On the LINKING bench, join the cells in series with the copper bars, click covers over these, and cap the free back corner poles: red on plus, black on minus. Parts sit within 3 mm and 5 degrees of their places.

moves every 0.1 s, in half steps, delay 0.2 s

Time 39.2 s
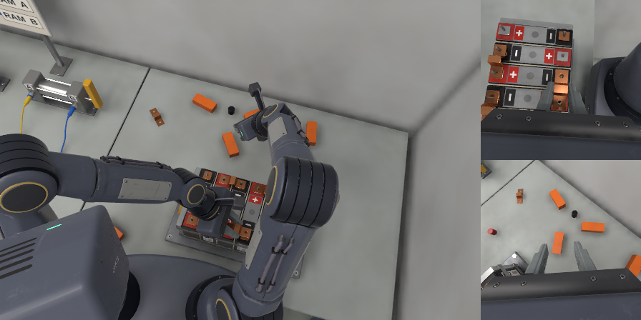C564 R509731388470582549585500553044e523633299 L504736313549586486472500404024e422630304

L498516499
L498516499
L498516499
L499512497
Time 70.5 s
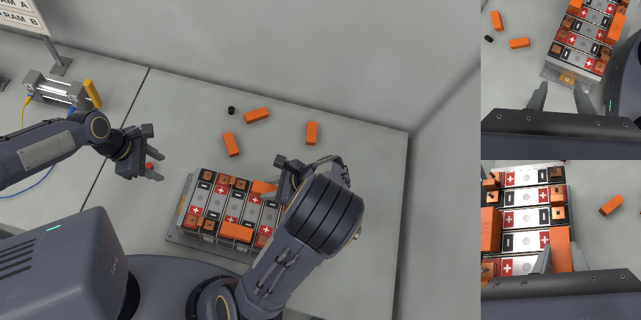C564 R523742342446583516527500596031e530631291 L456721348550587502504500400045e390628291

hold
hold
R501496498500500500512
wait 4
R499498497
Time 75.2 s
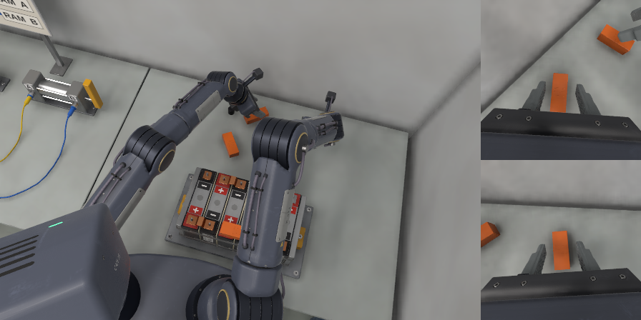C564 R568765407507585552599500487052e521663335 L523767423552583521538500408052e453695346

L496538498502500501500
L497526497
L497516497
L496508498
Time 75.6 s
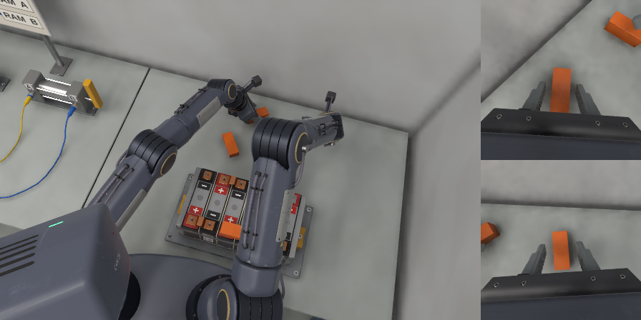C564 R568765407506585552599500487052e521663335 L523775423551583522538500408052e454701347

hold
hold
L497496497500500500460
L499498497500500500460
L499498497500500500460
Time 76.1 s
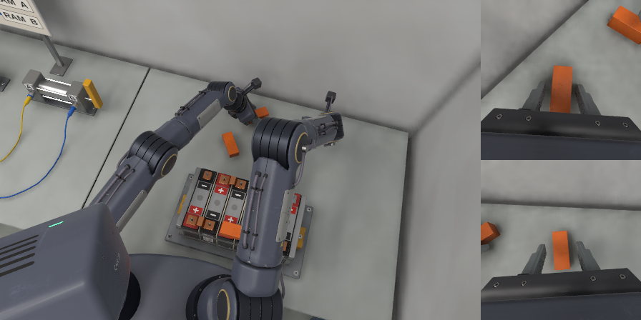C564 R568765407506585552599500487052e521663335 L523777424552583522538500408052e453702347

L497500497500500500460
L497498497500500500469
hold
hold
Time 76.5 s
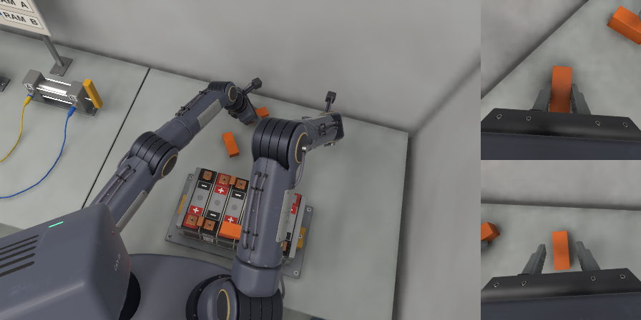C564 R568765407506585552599500487052e521663335 L523777423551583521538500408031e454703347

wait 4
L495476491500502500500
L492454482500506500500
L490436466501510498500
L485432448500516500500
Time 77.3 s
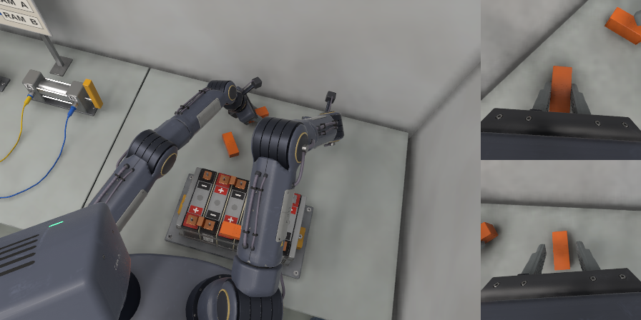C564 R568765407506585552599500487052e521663335 L523772422552583521536500407031e453696347

L480426433500520500500
L478430422499522502500
L477436415497522501500
L474440411497522501500
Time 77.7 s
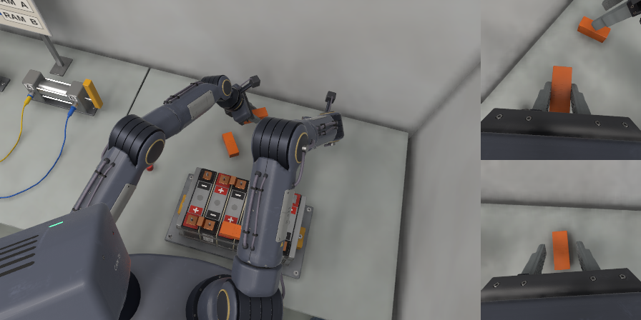C564 R568765407506585552599500487052e521663335 L519758409554583514524501403031e448674342

L472444410500522500500
L473446409500522500500
L473452409497520501500
L474454407497520501500
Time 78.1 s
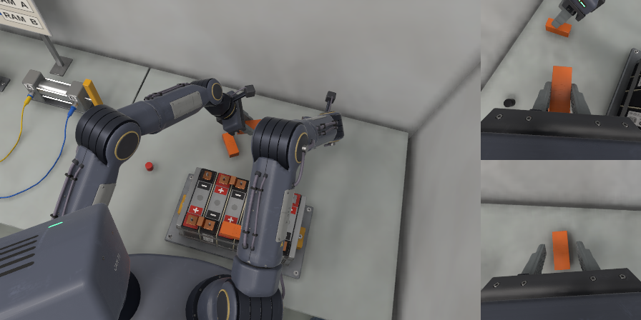C564 R568765407506585552599500487052e521663335 L514746390556583506508501400031e439656335

L473456402500522500500
L472460406500522500500
L471464403499522502500
L473470404499522502500
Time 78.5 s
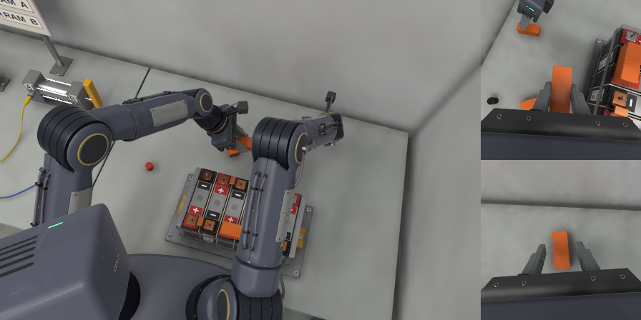C564 R568765407506585552599500487052e521663335 L508736370556583497493501400031e430644326

L474482411500522500500
L476494423498520499500
L483508447497516501500
L490514472499512502500
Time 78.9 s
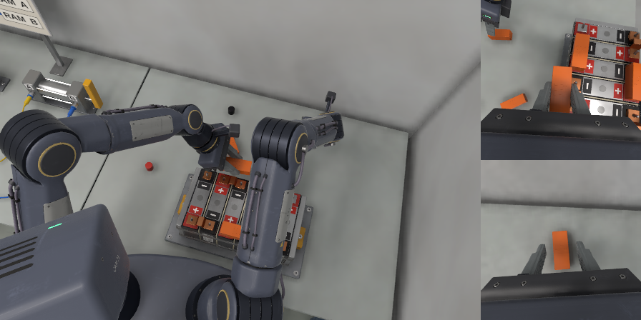C564 R568765407506585552599500487052e521663335 L503732351555583488478501403031e422637318

L496510488500506500500
hold
hold
hold
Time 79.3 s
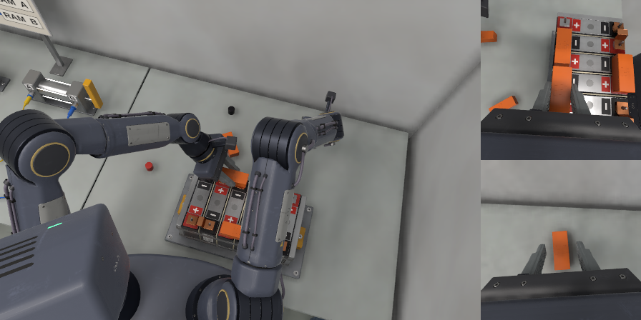C564 R568765407507585552599500487052e521663335 L502735348554583485472500404031e422637319

L498500499
hold
L500502500
hold
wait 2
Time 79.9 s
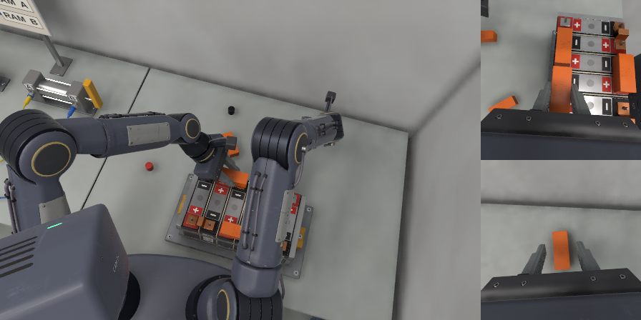C564 R568765407507585552599500487052e521663335 L502735348554583485473500404031e422637319

R496518498 L498506499
R495536502 L499516497
R497542501 L499524497
R500536500 L497528497
R501528498 L497540497
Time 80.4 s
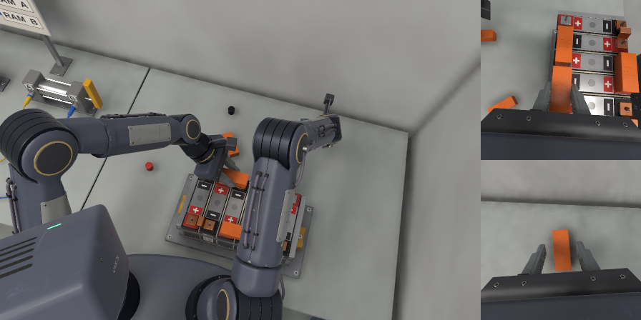C564 R567771407507585552599500487052e523667337 L502737348554583485473500404031e422638321

R498518499500500500460 L500550496
R500510500500500500460 L505542498
R499496497500500500460 L502498496
R499492497500500500460 L502498496499500497500
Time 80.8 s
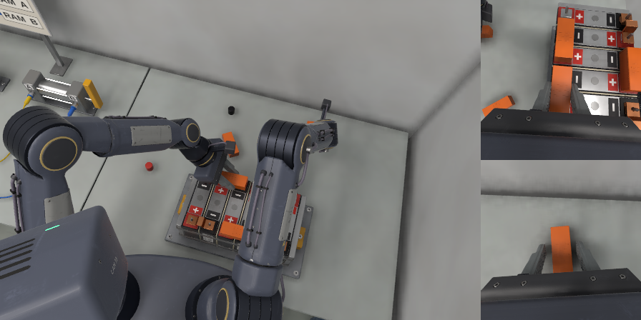C564 R567777408507585552599500487052e525670338 L502741348553583485473500404031e423640322

R499494497500500500468
R499498497
hold
hold
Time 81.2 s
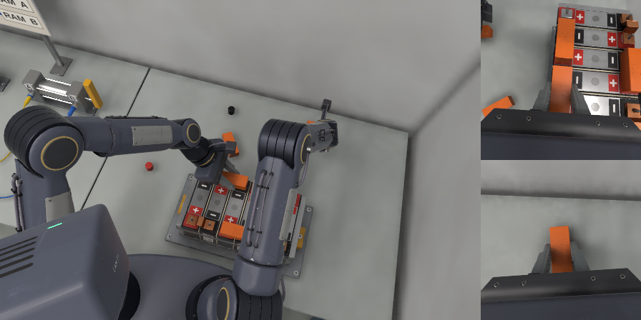C564 R567776408506585552599500487031e525669338 L502741348554583485473500404031e423640323

hold
L497498497
hold
L496496498
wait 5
L499496497
hold
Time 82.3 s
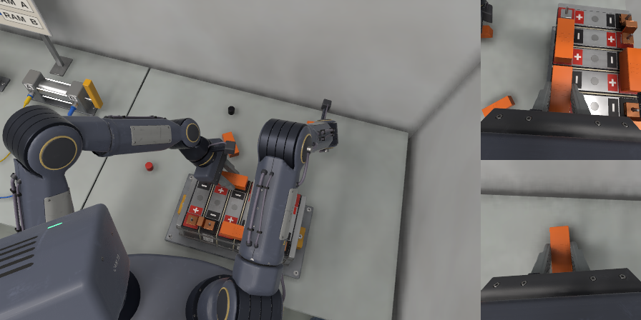C564 R567776408506585552599500487031e525669338 L502741348554583485473500404031e423640323

L499498497
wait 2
L499490497
L497480497
L497474497
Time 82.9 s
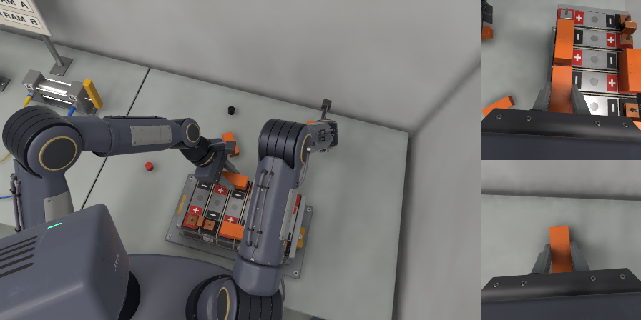C564 R567776408506585552599500487031e525669338 L502741348554583485473500404031e423639322

L497474497
L499482497
L499488497
hold
